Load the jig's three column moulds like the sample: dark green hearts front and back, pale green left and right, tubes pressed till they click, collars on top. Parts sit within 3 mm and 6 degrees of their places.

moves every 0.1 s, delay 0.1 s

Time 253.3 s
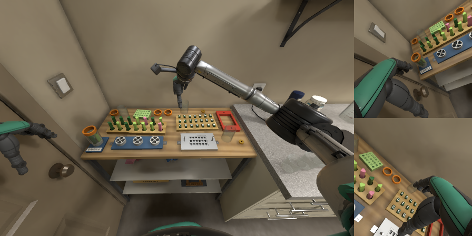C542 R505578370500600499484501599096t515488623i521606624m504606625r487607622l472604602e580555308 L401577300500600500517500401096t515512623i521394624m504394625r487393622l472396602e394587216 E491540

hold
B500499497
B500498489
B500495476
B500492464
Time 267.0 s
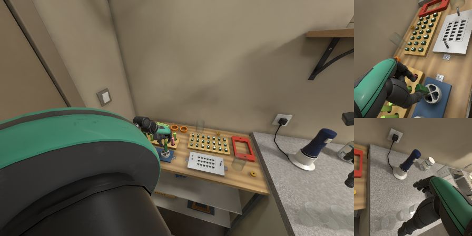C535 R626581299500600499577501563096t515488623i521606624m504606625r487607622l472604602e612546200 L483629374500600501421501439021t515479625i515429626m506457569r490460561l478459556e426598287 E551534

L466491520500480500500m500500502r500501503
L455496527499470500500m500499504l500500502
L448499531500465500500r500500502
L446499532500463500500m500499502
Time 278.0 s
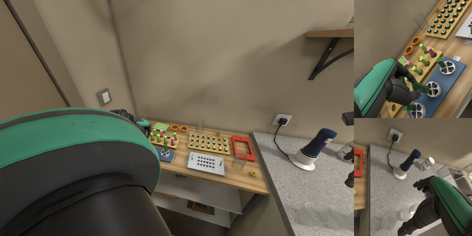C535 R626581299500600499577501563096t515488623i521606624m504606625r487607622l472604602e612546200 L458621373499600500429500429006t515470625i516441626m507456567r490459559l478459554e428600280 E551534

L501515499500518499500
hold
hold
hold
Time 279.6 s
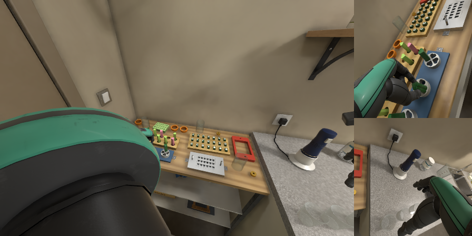C535 R626581299500600499577501563096t515488623i521606624m504606625r487607622l472604602e612546200 L459634373500600498421498439006t515470625i516441626m507456567r490459559l478459554e429601280 E551534

L500498500t500498500i500502500
Lt500501500i500499500
Lt500502500
Li500498499
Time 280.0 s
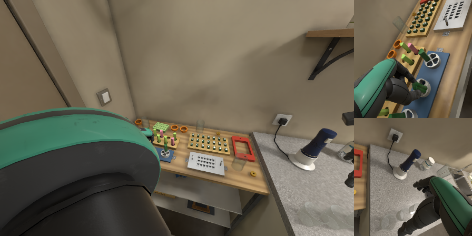C535 R626581299500600499577501563096t515488623i521606624m504606625r487607622l472604602e612546199 L459634373500600498421498439008t515471625i516440626m507456566r490459559l478459554e429601280 E551534

L500497500t500502500i500498500
L500490500t500505500i499493500m500500501r500500501l500500501
L499484501t500509500i499489500m500500504r500501503l501502503
L494483508500496500500t500508499i499489499m500500505r500502503
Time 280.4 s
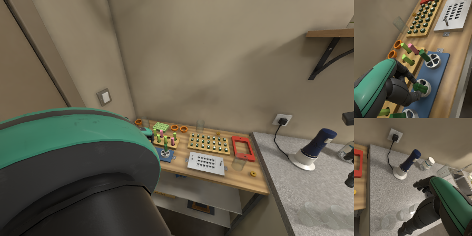C535 R626581299500600499578501563096t515488623i521606624m504606625r487607622l472604602e612546200 L459631373500600498421498439014t515475625i515435626m507456567r490459560l478459554e428600281 E551534

L487486518500490500500t500504499m499500505r500502503l500501504
L478491532500479500500i500497500r500500502
L470496543500469500500m500500502r500500502l500500502
L465499549501463500500m500500502r500500502l501500501
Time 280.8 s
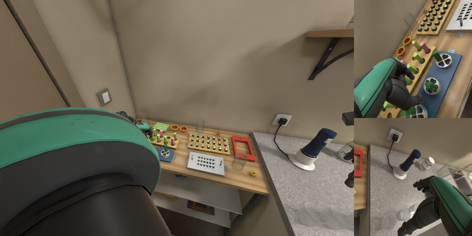C535 R626581299500600499577501563096t515488623i521606624m504606625r487607622l472604602e612546200 L453627382500600497435498424024t515480624i515426625m506457573r490460563l478461558e428599288 E551534

L464499551502462501500
L464499551502461501500r500499501l500500501
L465500551501461501500r500499501
L466502551501461501500
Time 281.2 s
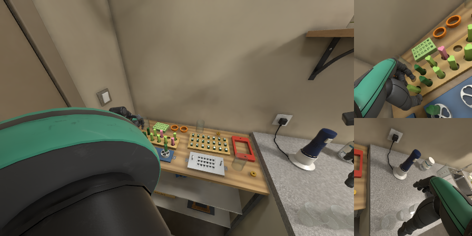C535 R626581299500600499577501563096t515488623i521606624m504606625r487607622l472604602e612546200 L438626403502600498484499401024t515481624i515426626m506457574r491460565l479461559e433598300 E551534

L467504548501463502500
L475510536502470502500
L485514522502478502500
L493511509501488502500
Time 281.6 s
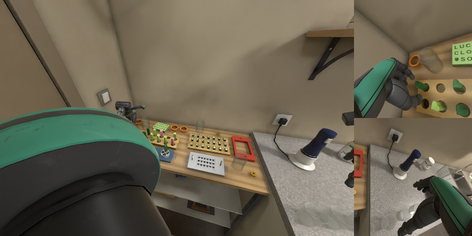C535 R626581299500600499578501563096t515488623i521606624m504606625r487607622l472604602e612546199 L426629420501600499531499405024t515481624i515426626m506457574r491460566l478461560e438593313 E551534

hold
hold
hold
L501508500t500497500i500504500
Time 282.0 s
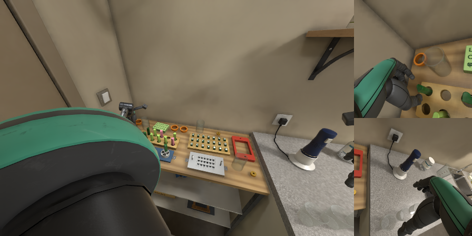C535 R626581299500600499578501563096t515488623i521606624m504606625r487607622l472604602e612546200 L425631421500600500537500407024t515481624i515426626m506457574r491460566l478461560e439593314 E551534

L501514500t500495500i500506500
L501513500i500506500
L500507500t500496500i500506500
Lt500497500i500506500
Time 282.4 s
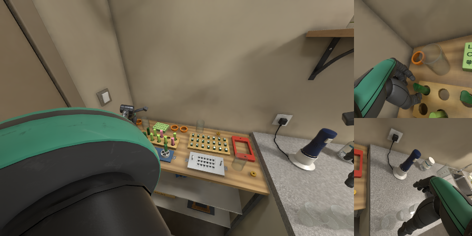C535 R626581299500600499577501563096t515488623i521606624m504606625r487607622l472604602e612546199 L425635421500600500537500407017t515476624i515431626m506457574r491460566l478461560e440594314 E551534

L500501499t500496500i500506500
Lt500496500i500506500
L500500500t500496500i501507500
Lt500496500i501507500
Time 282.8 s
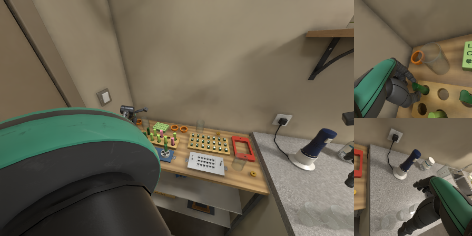C535 R626581299500600499577501563096t515488623i521606624m504606625r487607622l472604602e612546200 L425636421500600500537500407009t515472624i515439626m506457574r491460566l478461560e440594314 E551534

Lt500499500
L500499500t500496499i500505498m500500499l500500499
L500497500t501494498i501506497m500500497r500500497l501500497
L500491500t501491498i501507498
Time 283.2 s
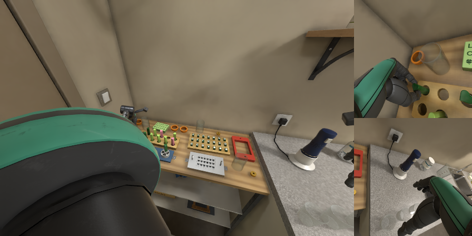C535 R626581299500600499577501563096t515488623i521606624m504606625r487607622l472604602e612546200 L425636421500600500537500407007t515472625i516442626m506457574r491460566l478461559e440594314 E551534

L500482500m500500497r500500497l501500497
L500469500t500493499m500500497r499500497l500500498
L501459498500499499500i501508498m500500497l500499498
L510457489500497499500
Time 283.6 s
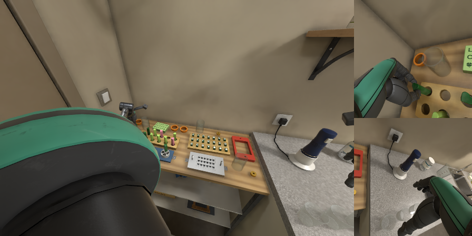C535 R626581299500600499578501563096t515488623i521606624m504606625r487607622l472604602e612546199 L425627421500600500537500407006t515470625i516442626m506456570r490460561l479461556e438592315 E551534

L520464478500496500500m500500497r500499498l500499498
L530479466499496500500
L537492458499496500500
L541500455499495500500
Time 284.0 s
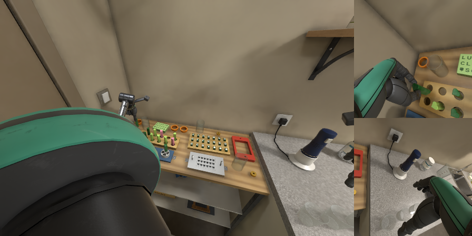C535 R626581299500600499577501563096t515488623i521606624m504606625r487607622l472604602e612546199 L434614411500600500542500409007t515471625i516442626m506456567r490459559l478460554e440598307 E551534

L542501454499495500500
L542501454499495499500e509516471
L541503455499496499500e508514472
L535512460499496500500e509513472
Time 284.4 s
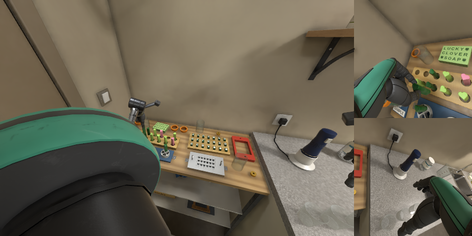C535 R626581299500600499578501563096t515488623i521606624m504606625r487607622l472604602e612546200 L451614392500600501549501413007t515471625i516442626m506456567r490459559l478460553e444605295 E551534

L527523467499496500500e509511471
L516528480499496499500e506508476
L506527492
L500518498
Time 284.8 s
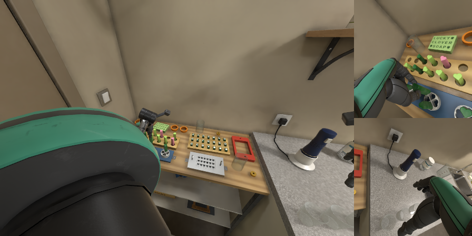C534 R626581299500600499577501563096t515488623i521606624m504606625r487607622l472604602e612546200 L461623381500600500553500415007t515471625i516442626m506456567r490459559l478460553e446609285 E551534

hold
hold
hold
hold
hold
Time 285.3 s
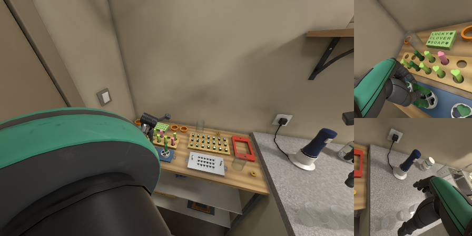C535 R626581299500600499577501563096t515488623i521606624m504606625r487607622l472604602e612546200 L461626381500600500553500416007t515471625i516442626m506456567r490459559l478460553e447609285 E551534

L499503497501500500500
L498506495
L498506495
L499504498
L500505500
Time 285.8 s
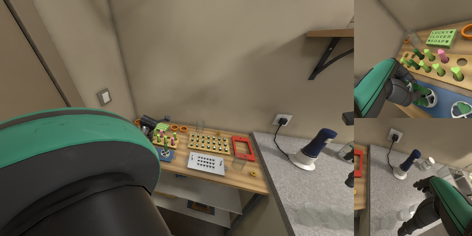C535 R626581299500600499578501563096t515488623i521606624m504606625r487607622l472604602e612546200 L460628380500600501553501415007t515471625i516442626m506456567r490459559l478460553e446609282 E551534

L500507500
L500509500
L500510500
L500510500e495498497
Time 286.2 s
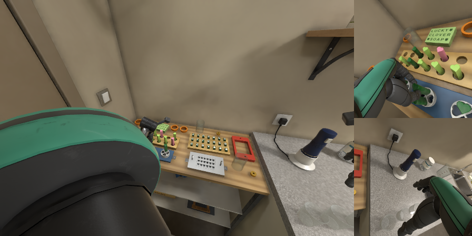C535 R626581299500600499577501563096t515488623i521606624m504606625r487607622l472604602e612546199 L460632379500600501553500415007t515471625i516442626m506456567r490459559l478460553e447609280 E551534

L500508500e491497498
L500505500
Lt501492498r500499500
hold
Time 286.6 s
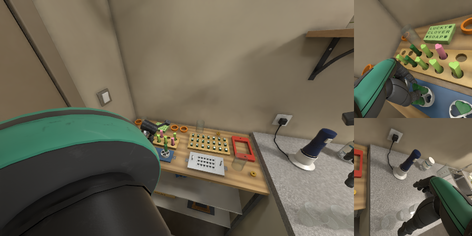C535 R626581299500600499577501563096t515488623i521606624m504606625r487607622l472604602e612546200 L460635380500600501554501416007t515471625i516442626m506456567r490459559l478460553e444609280 E551534

hold
L500498499t501496499i501504499
Lt500501500i500501500r500501500
Li500499500
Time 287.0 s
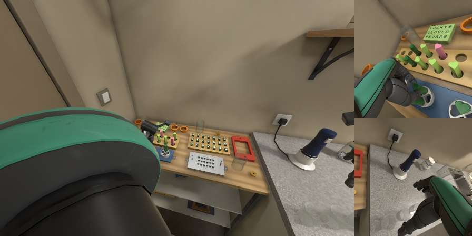C535 R626581299500600499578501563096t515488623i521606624m504606625r487607622l472604602e612546200 L460634379500600501553501416007t515471625i516442627m506456567r490458559l478460553e444609280 E551534

L500499500t500502500i500498500
Lt500502500
L500497500t500503500i500497500
L500490500t500507500i499489499m500500502r500500502l500500502
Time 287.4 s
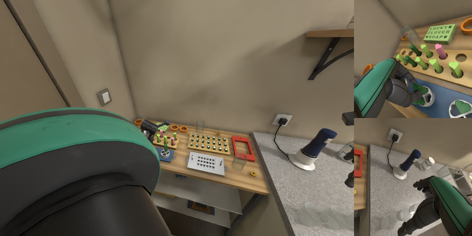C535 R626581299500600499577501563096t515488623i521606624m504606625r487607622l472604602e612546200 L460634379500600501553501416010t515474625i516440627m506456567r490459559l478460553e444609280 E551534

L499484501t500511500i499485499m500499504l501502503
L495483507500497500500t500507500i499489499l501502503
L491486515500491501500t500502500m500499503r500500502l501501503
L485491525500480501500t500498500m500500502r500500502l500500502
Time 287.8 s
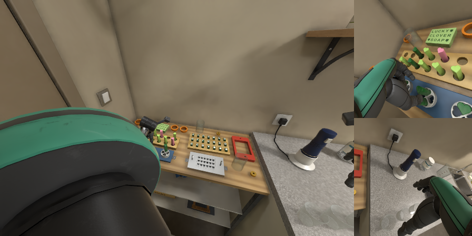C534 R626581299500600499578501563096t515488623i521606624m504606625r487607622l472604602e612546200 L459628381500600501556501417027t515483625i515426625m506455570r490459561l479461556e445608285 E551534

L480496533500471500500m500500502r500500502
L478501537500465500500r500500502l500500502e522491549
L478504537500463500500m500500502r500500502
L482510529500467500500r500500502
